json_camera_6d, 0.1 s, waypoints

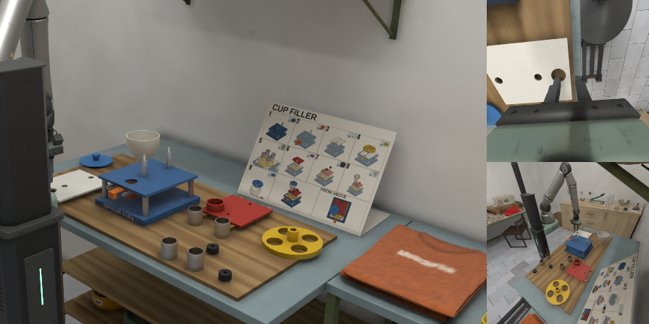R -563 51 1824, -6 93 35, -63 24 -74, 29. Base. Camera 1590, 5 -93 -35
{"arm": {"position": [-0.563, 0.051, 1.824], "rotation": [0.775, 0.262, -0.576, -0.630, 0.239, -0.739], "gripper": 0.029}, "base": [0.000, 0.000, 0.000]}

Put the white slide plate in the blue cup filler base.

{"arm": {"position": [-0.564, 0.080, 1.834], "rotation": [0.775, 0.261, -0.575, -0.629, 0.239, -0.739], "gripper": 0.029}, "base": [0.000, 0.000, 0.000]}
